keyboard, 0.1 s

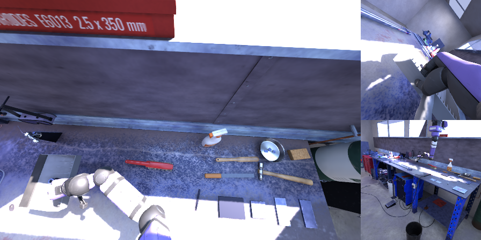R -545 680 -93, -36 93 7, -89 -32 -31, 0, tips 17 43 121, 20 58 122, 5 51 123, -12 48 118, -27 52 107. Base. Head 5 69. Camera 1712, 0 93 36, 100 0 0

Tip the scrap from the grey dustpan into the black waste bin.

B -2 0 -0.7
